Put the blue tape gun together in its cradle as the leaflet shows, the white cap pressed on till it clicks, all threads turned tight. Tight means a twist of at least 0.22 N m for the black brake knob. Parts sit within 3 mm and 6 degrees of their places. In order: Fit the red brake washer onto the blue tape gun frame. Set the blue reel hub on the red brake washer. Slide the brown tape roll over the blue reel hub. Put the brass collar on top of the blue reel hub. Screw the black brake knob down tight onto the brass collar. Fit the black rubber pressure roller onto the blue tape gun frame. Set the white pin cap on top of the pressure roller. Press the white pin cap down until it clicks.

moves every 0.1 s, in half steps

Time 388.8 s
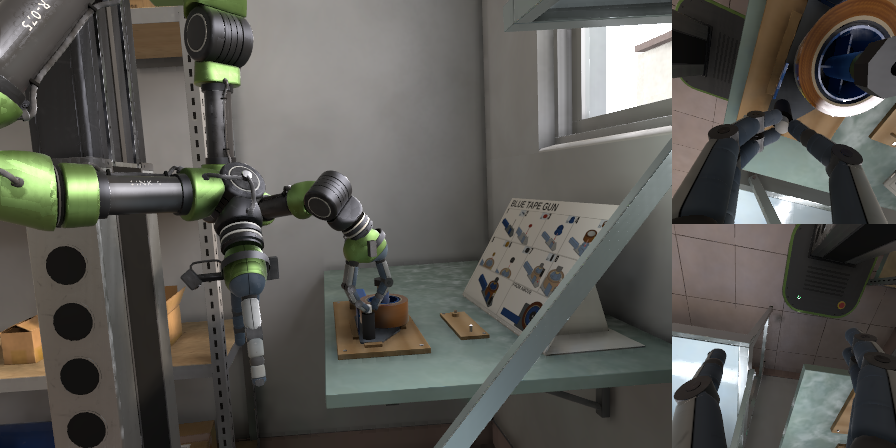C505 R467557396500600500470500595126t500425646i512574647m488574647e398487356 L513561462500600500595500531007t500513646i512489647m488489646e430506511

Lt500502500i500498500m500498500
L498496502t500503500i500497500m500497500
L500478502t500504500i500496500m500496500
L499456506t500511500i500488500m500488500
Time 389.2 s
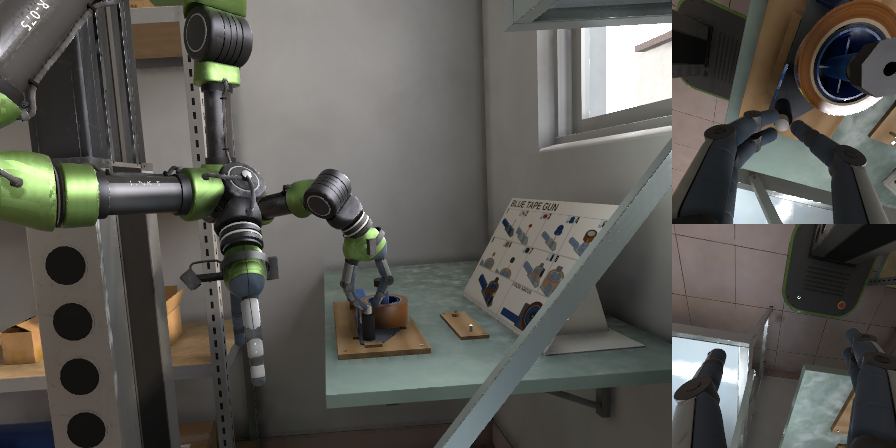C505 R467557396500600500470500595126t500425646i512574647m488574647e398487356 L512559462500600500595500531015t500517646i512485647m488485647e430506512

L498426516t500518500i500481500m500481500
L498406528t500521500i500479500m500479500
L495398540
L494404546
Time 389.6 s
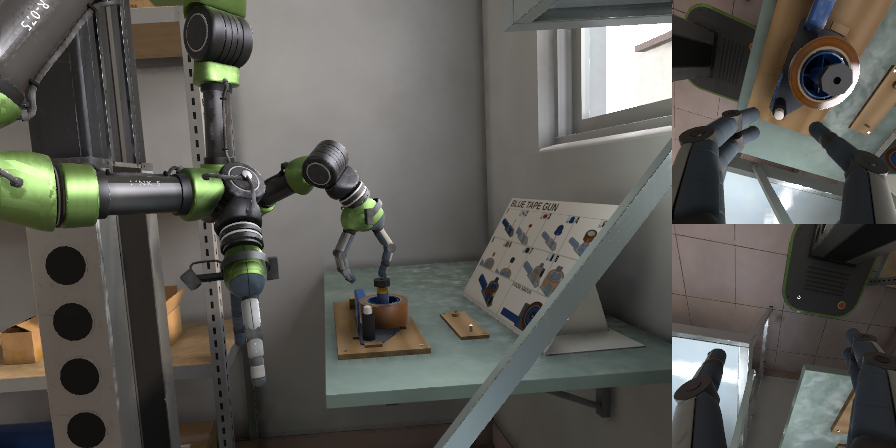C505 R467557396500600500470500595126t500425646i512574647m488574647e398487356 L512543467500600500595500531056t500538646i512464647m488464647e428506512

L495424542
L497444532
L498468518i500499500
hold
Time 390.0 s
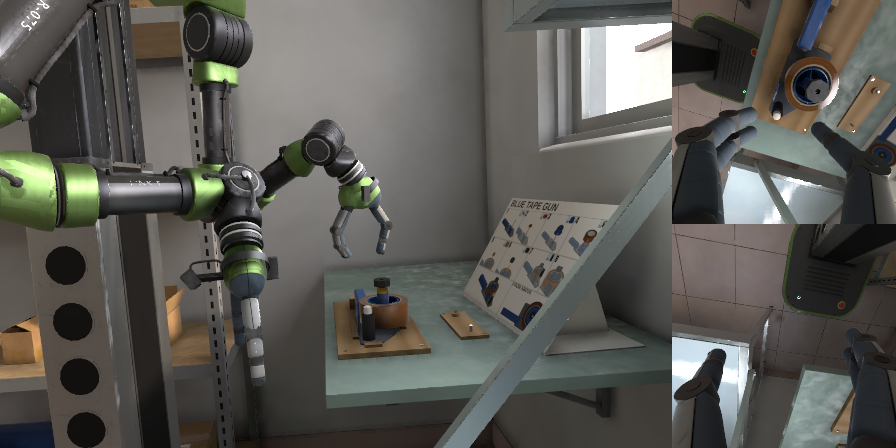C505 R467557396500600500470500595126t500425646i512574647m488574647e398487356 L512534472500600500595500531060t500539646i512463647m488463647e427506512

hold
hold
L500500502
hold
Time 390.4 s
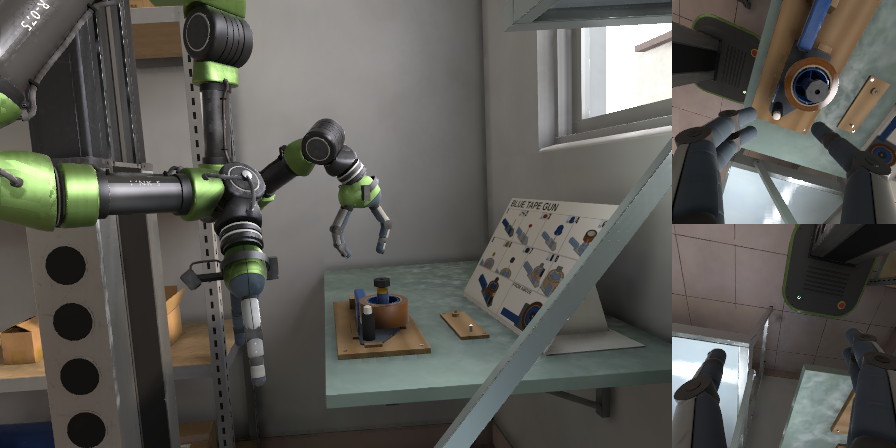C505 R467557396500600500470500595126t500425646i512574647m488574647e398487356 L512534472500600500595500531060t500539646i512462647m488463647e427506512

hold
hold
hold
hold
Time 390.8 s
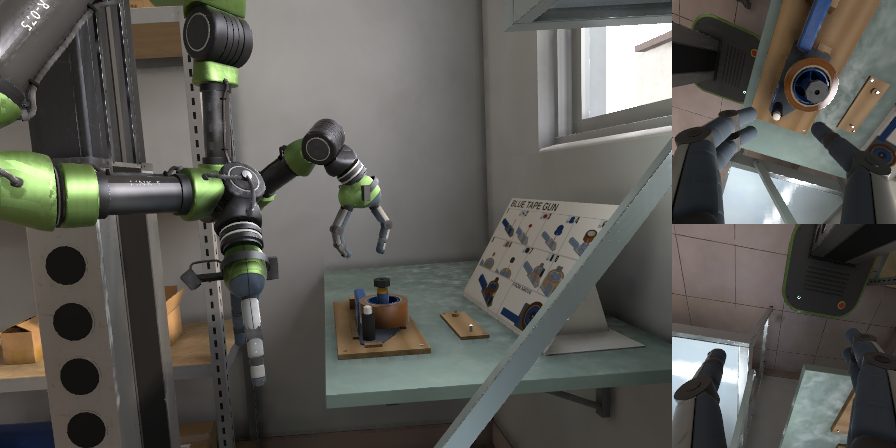C505 R467557396500600500470500595126t500425646i512574647m488574647e398487356 L512534472500600500595500531060t500539646i512462647m488463647e427506512

done
